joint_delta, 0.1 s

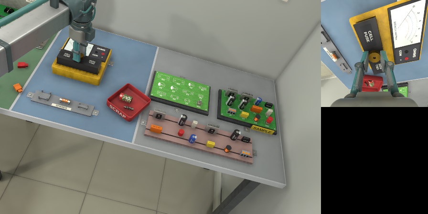R joints 17 87 210 210 0 -88 86, 891 -255 94, 0 0 -100, 97 -23 0, 27. Torso joints 652. Camera 56 -510 895, 66 -7 -75, 16 -96 23

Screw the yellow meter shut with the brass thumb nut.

R501500499499503505824489
